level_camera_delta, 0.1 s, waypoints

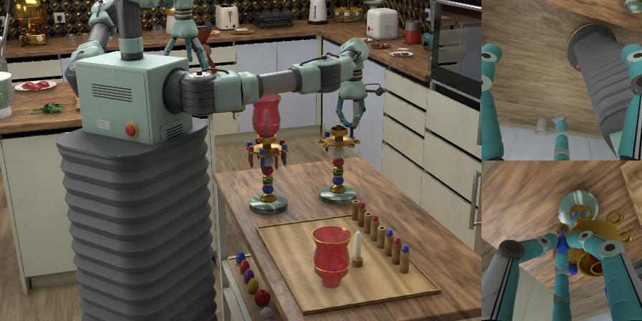R 346 629 2039, 0 100 0, -81 0 -59, 13, tips 0 -14 146, 13 7 146, -13 7 146. L -201 434 2174, 0 100 0, 83 0 -55, 142, tips 0 82 147, 71 -41 147, -71 -41 147. Base. Camera 883, -1 34 94, 100 4 0

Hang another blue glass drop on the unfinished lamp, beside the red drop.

R500527500500500500487t500509495i488492493m512493493 L500500500500500500500 B500500500
